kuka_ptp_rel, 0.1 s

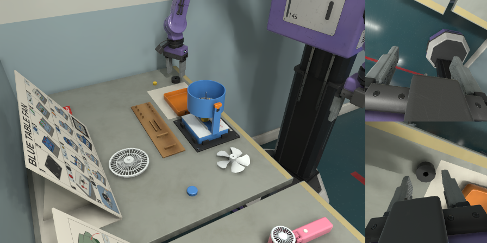R joints 134 20 -16 114 -3 -20 150, 399 -395 48, 0 0 -100, -30 95 0, 55. L joints 164 17 -9 123 -10 -46 16, 410 335 207, 0 0 -100, 0 -100 0, 94. Torso joints 784. Base. Camera 1108 516 668, -50 -61 -61, -77 63 0

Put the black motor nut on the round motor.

R: PTP_REL {A1 -1.45, A2 0.23, A3 0.42, A4 -0.70, A5 0.02, A6 0.81, A7 -0.37}
L: PTP_REL {A1 0.04, A2 0.03, A3 -0.05, A4 0.04, A5 -0.03, A6 0.02, A7 -0.04}
